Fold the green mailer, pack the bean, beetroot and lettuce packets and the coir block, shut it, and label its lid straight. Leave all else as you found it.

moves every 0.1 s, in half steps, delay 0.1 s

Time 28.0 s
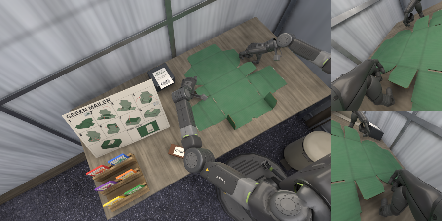C566 R591749427481598495408484535029t516516607i516578607m506544574r490540566l479539559e669691361 L513749387516598514475517405029t516484607i516422607m506456574r490460566l478461559e511699281

R469482481 L533482512
R478464484498500501500 L526464509
R478454484e509480510 L524452509
R469454481 L531454513
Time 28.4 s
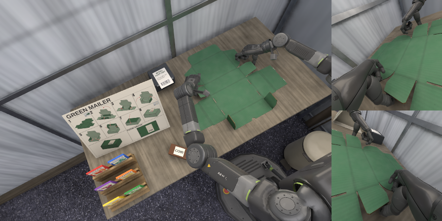C566 R585745423478597489408483535029t516516607i516578607m506544574r490540566l479539559e664691361 L520745390521597512475517405029t516484607i516422607m506456574r490460566l478461559e514699285

R462462479498502501500 L537464518499500498500
R459472477498504501500 L542472520501498496500
R457482478495510504500 L543482522500490494500
R460488479490518507500 L540488521500482487500e512500511
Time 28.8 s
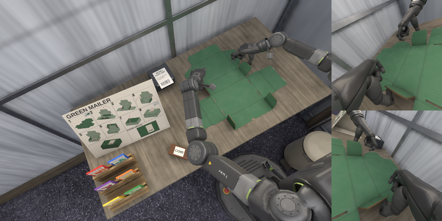C566 R577739420478597489409483537029t515516607i516578607m506544574r490540566l479539559e664688363 L527739394523597513477518404029t515484607i516422607m506456574r490460566l478461559e515697288

R462498481487524511500 L536498520501476483500
R463504482487526512500 L533504519501472483500
R467514483487526512500t501499500 L533514517501474483500
R470520484488524510500 L528520516503476484500t501501500
